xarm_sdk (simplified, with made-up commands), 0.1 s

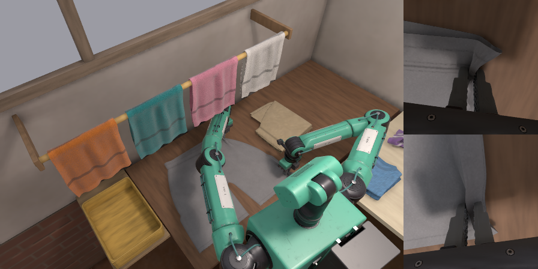R 357 -276 15, 1 0 -100, 11 -99 1, 9. L 722 -131 15, 0 1 -100, 11 -99 -1, 9. Base. Camera -135 458 1258, 57 -31 -76, -52 -86 -4
right.set_servo_cartesian([357.3, -275.5, 14.6, 179.7, -0.4, 6.1])
right.set_gripper_position(70)
left.set_servo_cartesian([721.6, -131.1, 15.0, -179.7, -0.1, 6.1])
left.set_gripper_position(66)
base.move(0.0, 0.0, 0.0)

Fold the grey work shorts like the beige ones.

right.set_servo_cartesian([356.6, -271.6, 11.7, 179.8, -0.4, 6.1])
right.set_gripper_position(32)
left.set_servo_cartesian([721.5, -127.4, 11.8, -179.8, 0.0, 6.1])
